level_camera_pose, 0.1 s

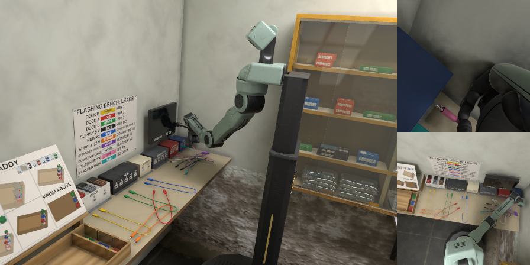R 10 780 2034, 1 100 -7, 38 6 92, 0, tips 21 46 129, 27 60 131, 8 54 76, -14 51 68. Base. Camera 817, 2 31 95, 100 -7 0
R502695758501600493538506592000t500500500i500500500m500500500r500500500 B500500500

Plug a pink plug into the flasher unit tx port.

R502695759502600491538507592000t502509495i500491494m500500501
